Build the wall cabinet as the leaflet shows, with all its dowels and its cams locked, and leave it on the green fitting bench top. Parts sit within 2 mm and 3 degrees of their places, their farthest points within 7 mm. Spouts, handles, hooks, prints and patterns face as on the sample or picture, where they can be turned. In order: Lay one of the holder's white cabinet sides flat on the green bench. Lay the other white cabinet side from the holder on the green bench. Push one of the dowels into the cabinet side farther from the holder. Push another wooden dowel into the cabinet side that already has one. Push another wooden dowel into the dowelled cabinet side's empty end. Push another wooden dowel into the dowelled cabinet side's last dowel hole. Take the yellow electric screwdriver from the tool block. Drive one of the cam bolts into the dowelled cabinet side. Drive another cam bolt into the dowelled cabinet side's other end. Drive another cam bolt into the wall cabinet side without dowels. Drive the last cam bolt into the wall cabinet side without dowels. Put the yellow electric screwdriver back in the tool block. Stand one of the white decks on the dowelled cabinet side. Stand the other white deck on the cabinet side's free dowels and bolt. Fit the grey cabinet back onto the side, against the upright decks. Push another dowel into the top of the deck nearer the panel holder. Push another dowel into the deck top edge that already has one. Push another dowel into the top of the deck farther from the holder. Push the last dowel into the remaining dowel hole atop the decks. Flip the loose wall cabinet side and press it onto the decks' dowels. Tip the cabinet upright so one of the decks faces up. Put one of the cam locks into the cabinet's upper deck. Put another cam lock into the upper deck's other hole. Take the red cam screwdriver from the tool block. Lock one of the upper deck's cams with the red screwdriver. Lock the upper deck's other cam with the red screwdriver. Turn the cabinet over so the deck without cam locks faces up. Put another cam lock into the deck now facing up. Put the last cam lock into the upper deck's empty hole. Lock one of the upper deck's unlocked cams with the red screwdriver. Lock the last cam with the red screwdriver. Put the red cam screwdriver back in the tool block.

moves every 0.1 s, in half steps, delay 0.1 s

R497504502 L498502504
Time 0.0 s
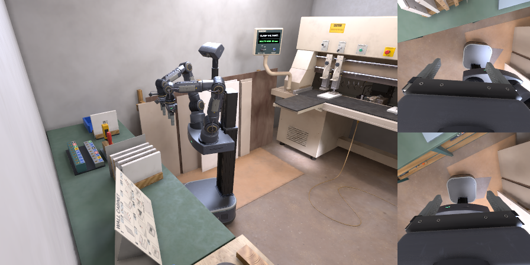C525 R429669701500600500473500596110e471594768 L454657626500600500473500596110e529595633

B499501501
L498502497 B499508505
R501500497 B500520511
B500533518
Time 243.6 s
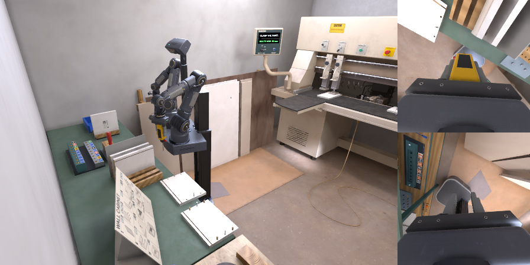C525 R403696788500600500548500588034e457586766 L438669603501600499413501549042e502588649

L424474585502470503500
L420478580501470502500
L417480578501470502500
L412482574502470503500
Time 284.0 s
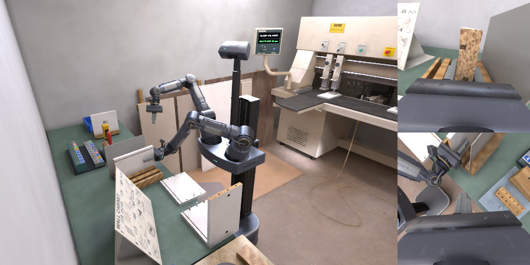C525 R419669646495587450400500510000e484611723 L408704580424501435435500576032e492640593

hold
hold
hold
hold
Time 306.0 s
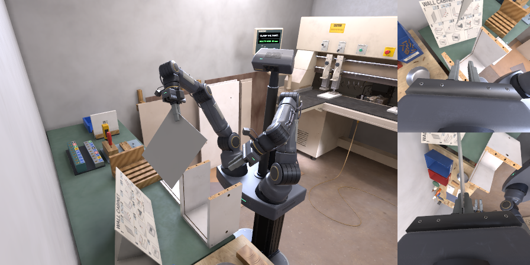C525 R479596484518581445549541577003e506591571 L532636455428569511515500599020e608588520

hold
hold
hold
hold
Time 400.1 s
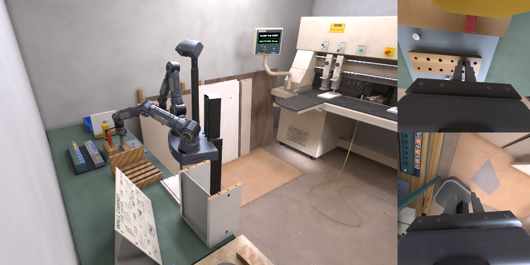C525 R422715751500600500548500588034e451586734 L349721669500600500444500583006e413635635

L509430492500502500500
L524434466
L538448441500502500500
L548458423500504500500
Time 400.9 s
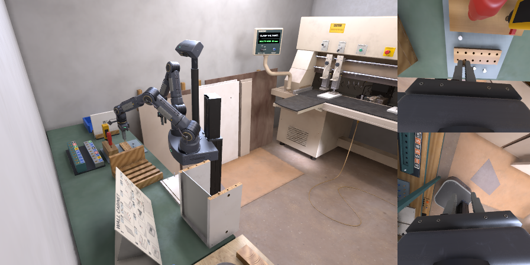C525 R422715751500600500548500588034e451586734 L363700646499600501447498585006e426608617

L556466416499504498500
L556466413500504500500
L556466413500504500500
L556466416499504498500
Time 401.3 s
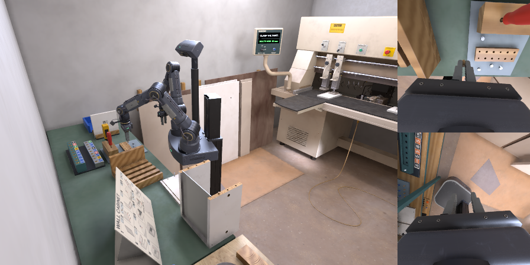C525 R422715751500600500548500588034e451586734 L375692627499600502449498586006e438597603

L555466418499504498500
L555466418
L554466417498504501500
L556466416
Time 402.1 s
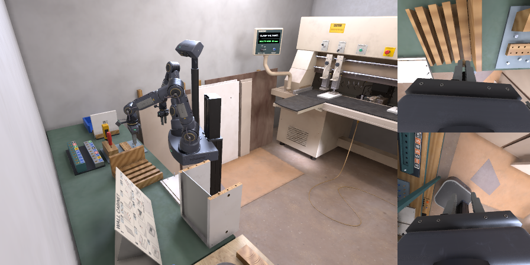C525 R422715751500600500548500588034e451586734 L397679591499600501454498589006e468587584

L557466417
L556464416499504498500
L555466414500504500500
L555466414500504500500
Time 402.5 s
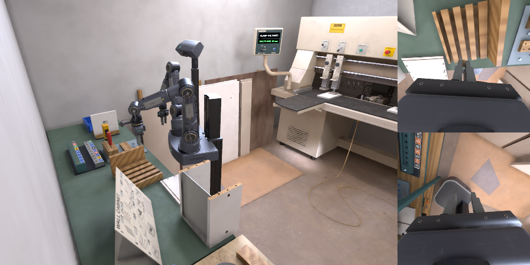C525 R422715751500600500548500588034e450586734 L410670570499600502457498590006e483586581

L554466417
L556464416499504498500
L556466416
L554468417500504500500
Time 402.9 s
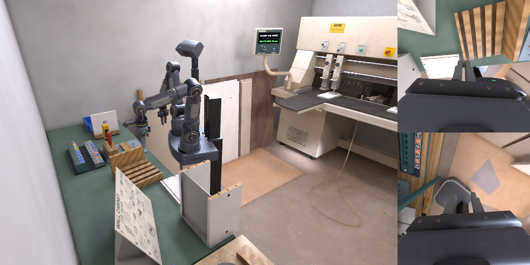C525 R422715751500600500548500588034e450586734 L422663551499600503460497592006e492586580

L554466417500504500500
L554466417500504500500
L554466417
L556466413497504499500
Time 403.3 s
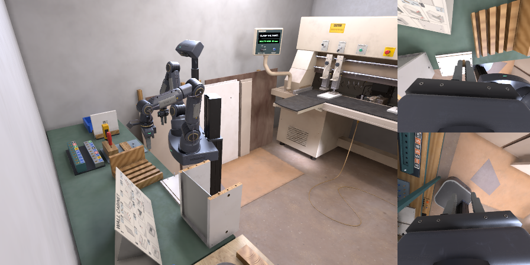C525 R422715751500600500548500588034e450586734 L434656532498600503462496593006e495586581

L556466416
L555468418500504500500
L549470424500504500500
L537476442
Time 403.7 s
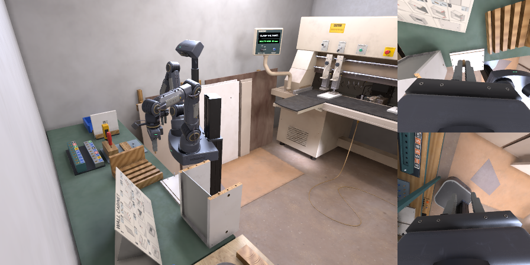C525 R422715751500600500548500588034e450586734 L446649514498600503465496594006e490587579

L526482462
L514490482
L505498497500502500500
hold
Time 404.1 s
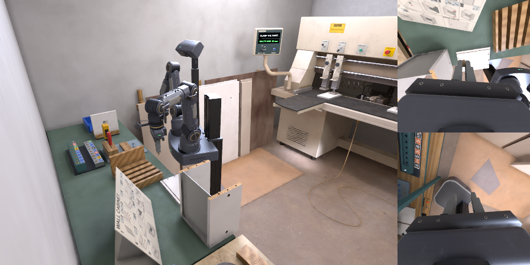C525 R422715751500600500548500588034e450587734 L450646506499600503466497594006e485588576

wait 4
L500498504
hold
hold
hold
B496502504
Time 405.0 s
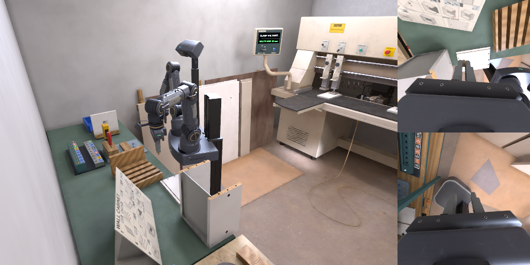C525 R422715751500600500548500588034e450586734 L450646506499600503466497594006e485588575

B486509515
B472517529
B462523540
B460524543
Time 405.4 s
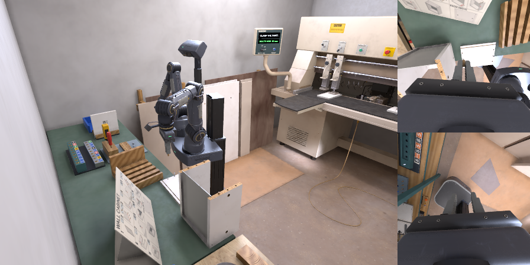C525 R424715746501600500544500590034e454586730 L463646503499600503462497593006e496588574

B465522538
L492498505 B478514524
B493507511
B505511514
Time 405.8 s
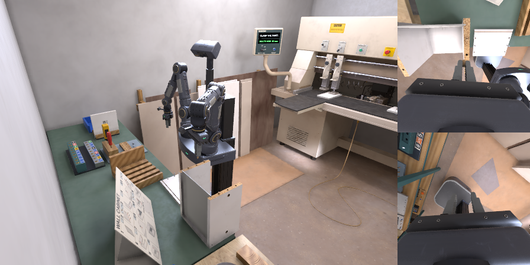C525 R434715734500600500534500594034e463587722 L500646497497600503452496588006e522588571

B514524528
B519536542
B520541546
B517535539
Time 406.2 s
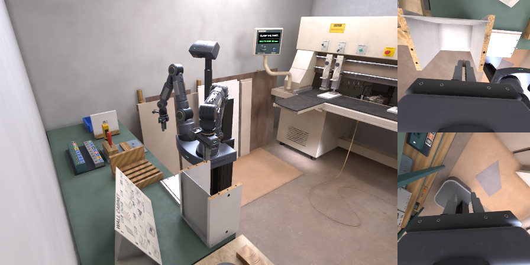C525 R426715719500600499527500596034e458586708 L509645487498600502446497584006e528588561

B511522525
hold
hold
hold
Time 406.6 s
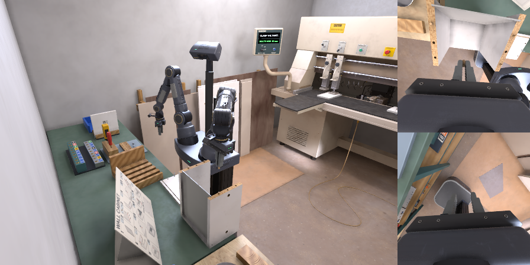C525 R421715700500600500519500598034e454587692 L523646475498600503439497579006e536588552

hold
hold
hold
hold
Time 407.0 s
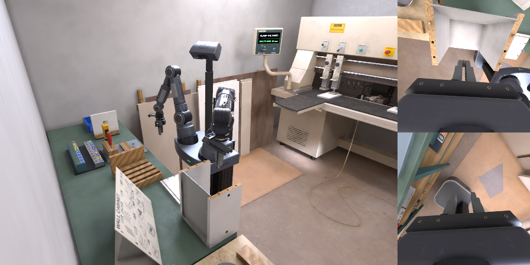C525 R422715700500600500519500598034e454586693 L522646475498600503439497579006e535588552

L514500492
L528504478499502498500
L547508461499504498500
L558508450496504498500
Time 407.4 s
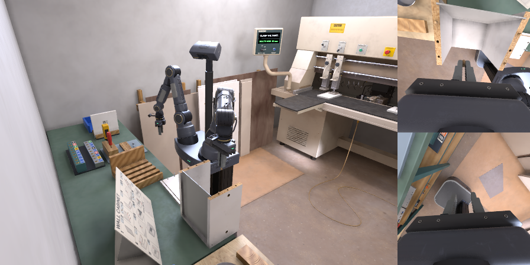C525 R421715701500600500520500598034e454586693 L525646473498600502440497580006e534589550

L561510447496504498500
L557512452496504498500
L538520469
L519524486
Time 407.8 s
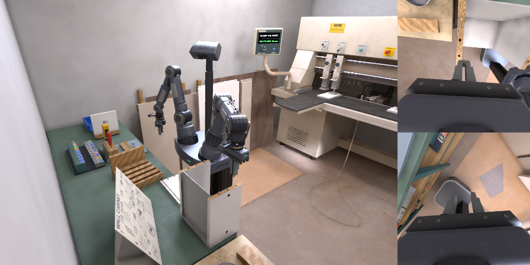C525 R422715700500600500520500598034e454586693 L539649460500600501442499582006e530594540

L506516499
hold
hold
hold
hold
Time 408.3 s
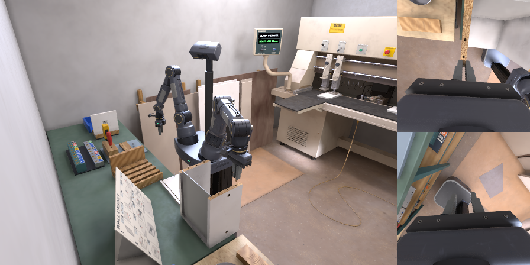C525 R421715700500600500520500598034e454587693 L540652459500600500443500582006e530595538

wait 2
L499502503
L498506501
L498510501
L499512503
L499510503
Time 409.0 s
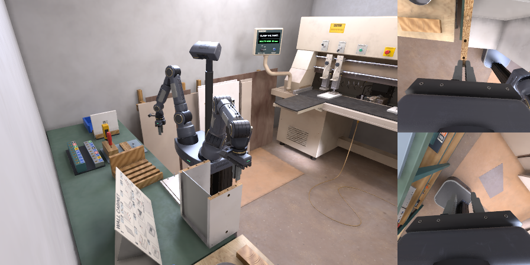C525 R421715700500600500520500598034e454587693 L540653459500600500443500582006e530596537

L499510503
L499510503
L499510503
L499510503
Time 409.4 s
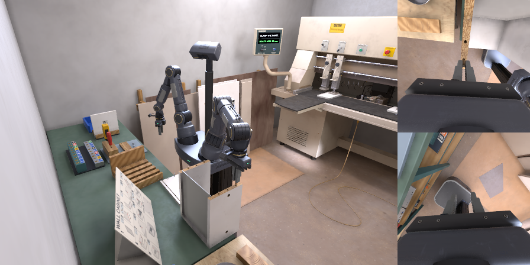C525 R421715700500600500520500598034e454587693 L540656459500600500442500582006e530596537

L500510504
L500510504
L500510504
L499510503
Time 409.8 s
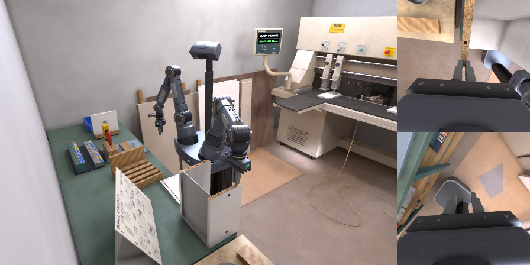C525 R421715700500600500520500598034e454587693 L540658459500600500442500582006e530596537

hold
hold
hold
L499504503
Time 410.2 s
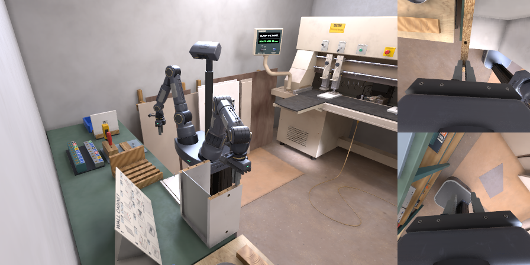C525 R422715701500600500520500598034e454586693 L540659459500600500442500582006e530596537

L499506503500500500510
L499506503
hold
hold
L499502503
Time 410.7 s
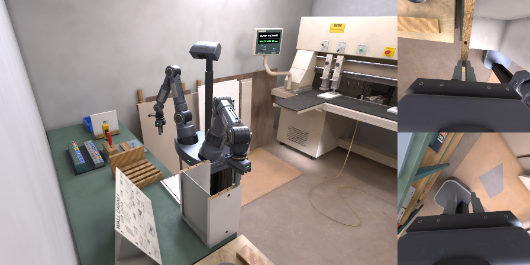C525 R422715701500600500520500598034e454587693 L540660459500600500442500582014e530596537

hold
L500496504
L499488503
L499480503
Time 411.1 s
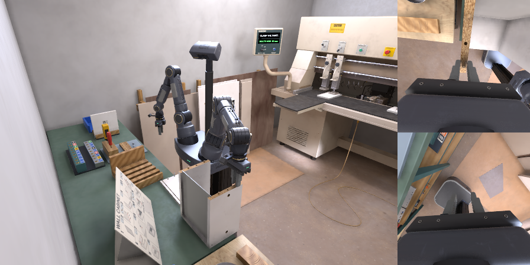C525 R421715700500600500520500598034e454587693 L540660459500600500442500582016e530596537

L500478504
L500480504
L499488503
hold
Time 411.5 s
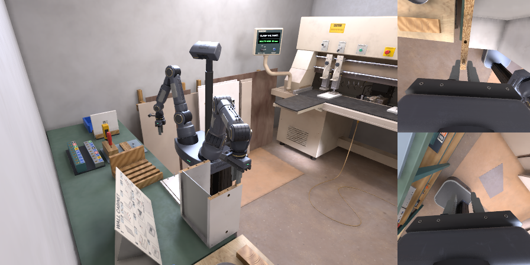C525 R421715700500600500520500598034e454587693 L540656459500600500442500582016e530596537

hold
L500498504500500500484
hold
hold
hold
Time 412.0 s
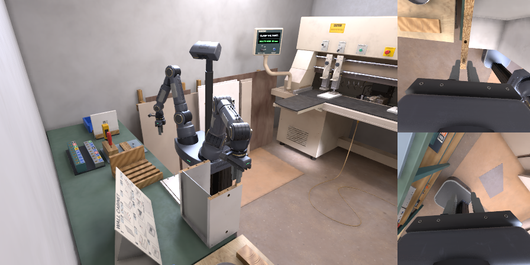C525 R421715700500600500520500598034e454587693 L540656459500600500442500582016e530596537

hold
hold
L499502503
L499508503
L499516503
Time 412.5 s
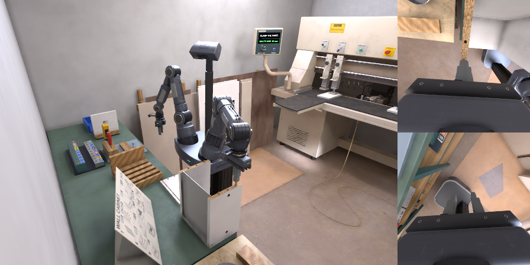C525 R421715700500600500520500598034e454587693 L540656459500600500442500582000e530596537

L500520504
L500526504
L500528504
L499530503
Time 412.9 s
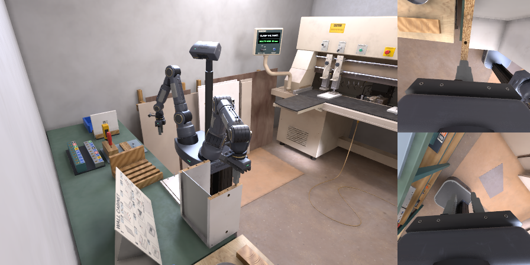C525 R421715701500600500520500598034e454586693 L540658459500600500442500582000e530596537

hold
L500520504
hold
L500522504502500499500
hold
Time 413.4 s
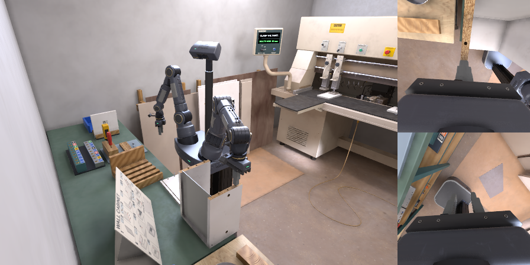C525 R422715701500600500520500598034e454586693 L540660459500600499443500582000e530596537

hold
hold
L499502503
L499482503
L499448503
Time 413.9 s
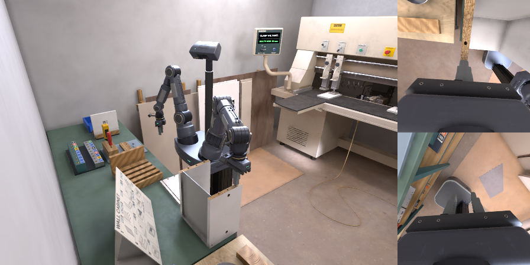C525 R422715701500600500520500598034e454587693 L540660459500600500443500582000e530596537

L500424507
L500432507
L499452503
L499476503
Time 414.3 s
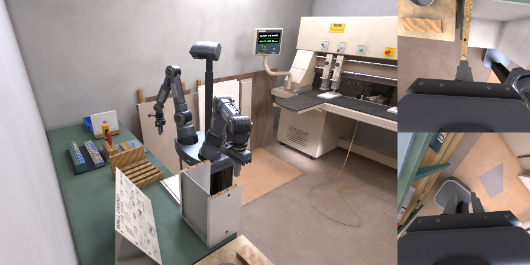C525 R421715701500600500519500598034e454587693 L540647459500600500443500582000e530596537

hold
L500498504
hold
hold
L499500503 B498503500
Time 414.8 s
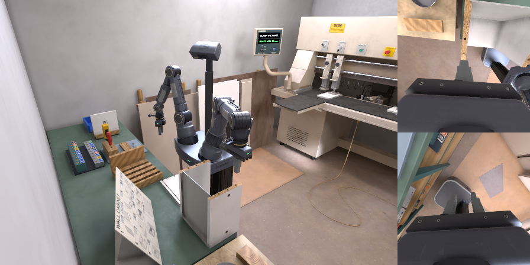C525 R421715700500600500520500598034e454586693 L540644459500600500443500582000e530596537

B496509500
B493517500
B490524501
B487530501
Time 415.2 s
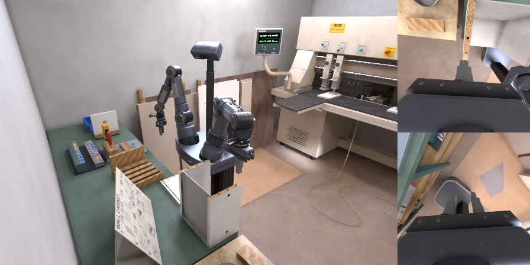C525 R425715699500600500520500598034e457586691 L543644457500600500443500582000e533596534

B485536500
B483540500
B480545501
B478550501
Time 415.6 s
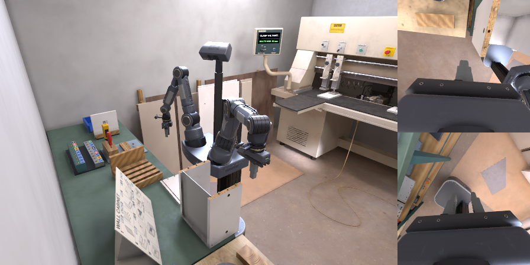C525 R438715689500600500519500598034e471586681 L557644448500600500442500582000e547596525

B476555501
B474560501
B474561501
B472564501
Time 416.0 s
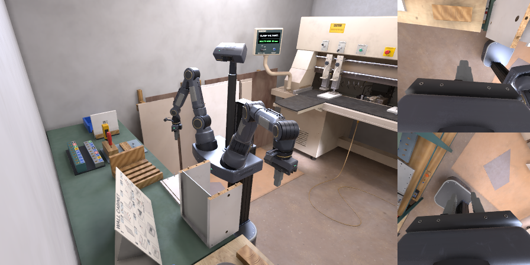C525 R460715675500600500519500598034e493586667 L579644434500600500442500582000e569597511

B471566501
B471566501
B472566501
B472566501
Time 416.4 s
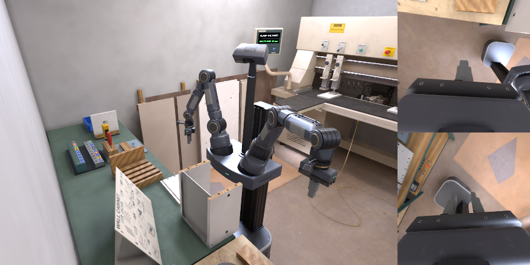C525 R486715659500600500519500598034e518586651 L606644418500600500442500581000e595597495

B472564501
B473562501
B474560501
B476557501
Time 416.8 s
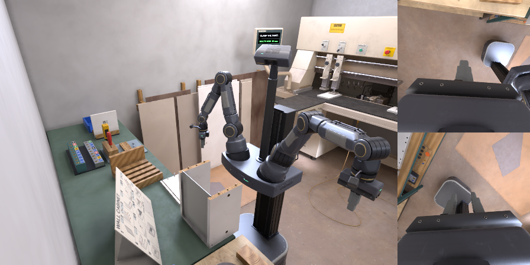C525 R511715642500600500518500598034e544586634 L632644402500600500442500581000e621597478

B477552501
B479549501
B482543501
B484538500
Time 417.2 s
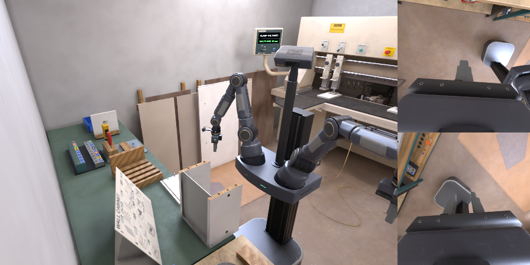C525 R533715628500600500518500598034e565586621 L654645388500600500441500581000e643597465

B486531500
B489525501
B492519501
B495513500
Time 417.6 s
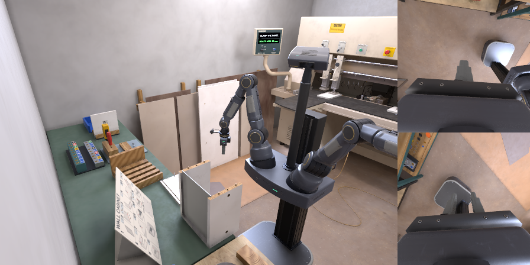C525 R545715620500600500518500598034e578586612 L668644380500600500441500581000e656597457

B497506500
hold
hold
hold
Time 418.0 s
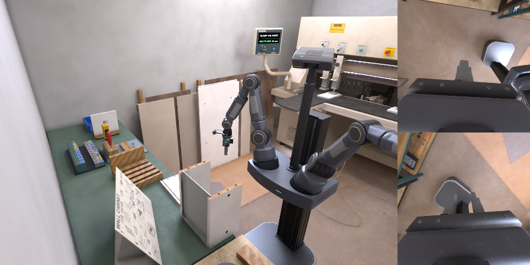C525 R548715618500600500518500598034e581586610 L671644378500600500441500581000e660597455

hold
hold
hold
hold
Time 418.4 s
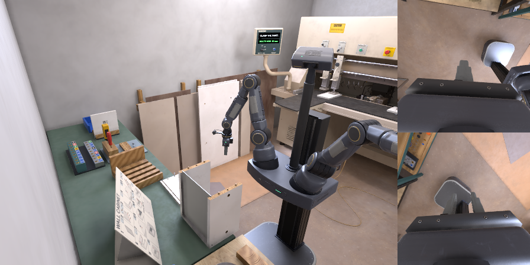C525 R548715618500600500518500598034e582586610 L671644378500600500441500581000e660597455

hold
R497502502501496502500
R489506502500490504500
R478510499501482509500
R468514499501474513500
R458518498503464517500
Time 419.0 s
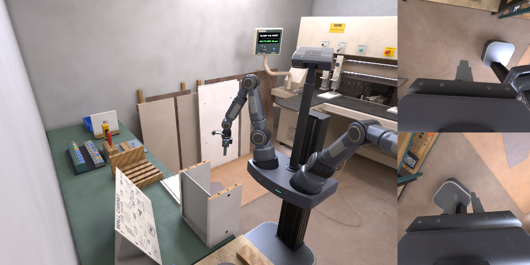C525 R546716618497600500511500599034e580587611 L671644378500600500441500581000e660597455

R450522496506458520500
R439524489507450526500
R434522482506444529500
R431522472508438532500
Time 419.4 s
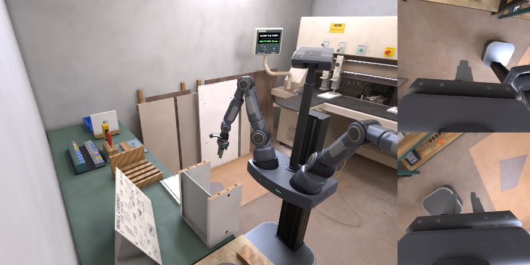C525 R535721616482598501480496598034e573590615 L671644378500600500441500581000e660597455

R427520463511436536500e445530513
R424516451511432540500e443534514
R429510447511434545500e441538515
R433504434512434549500e439544512
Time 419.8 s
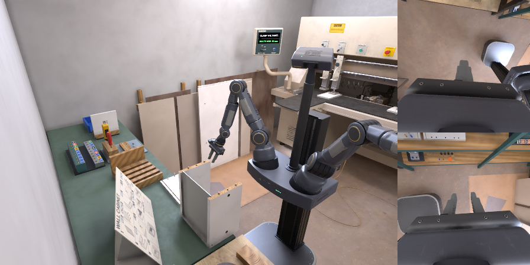C525 R519725609458591493440478577034e561596618 L671644378500600500441500581000e660597455

R439498425514434553500e438548510
R450490423514440553500e441550508
R458482422512444554500e442552506
R467476421512450556500e443556503
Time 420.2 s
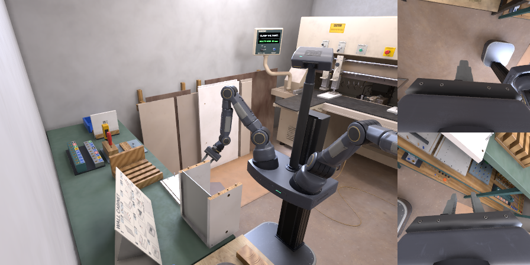C525 R506725593435572475425446539034e548606620 L671644378500600500441500581000e660597455

R477470422510458557500
R487464430509464556500
R494460438508470554500
R501460445507476552500
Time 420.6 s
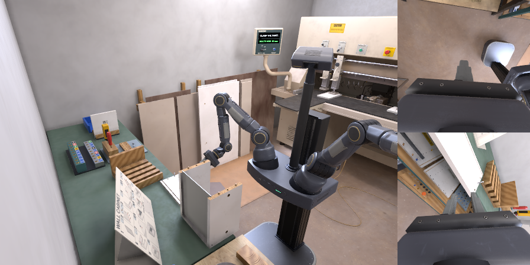C525 R500719576422545456446417511034e537618620 L671644378500600500441500581000e660597455

R506460454505484549500
R508462464503488546500
R511466472503492538500
R511470479500496531500e478532488
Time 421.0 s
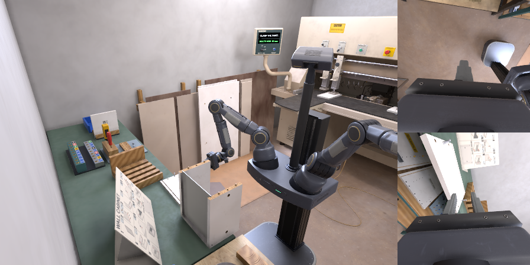C525 R501711565417518446478402501034e529629619 L671644378500600500441500581000e660597455

R509474485499498524500
R508482490500498519500
R505488497500500512500
R503494501500500507500
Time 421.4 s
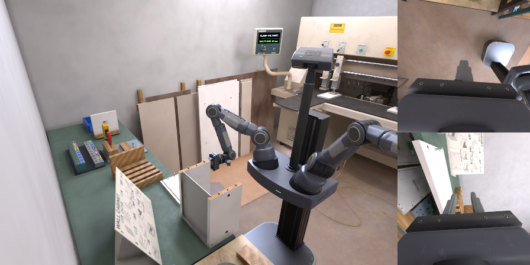C525 R503706561417502445497400500034e526634617 L671644378500600500441500581000e660597455

R503496501499500503500
hold
hold
hold
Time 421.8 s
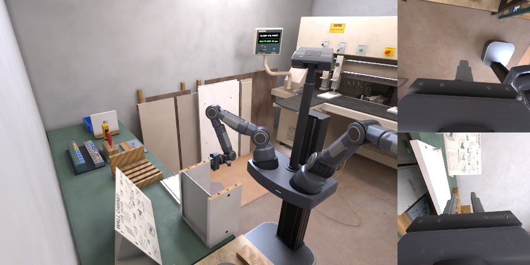C525 R503705561417500445500400500034e525635617 L671644378500600500441500581000e660597455

hold
hold
R500500504
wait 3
R500516500 L485498514498502501500
R500538500 L465498527498506504500
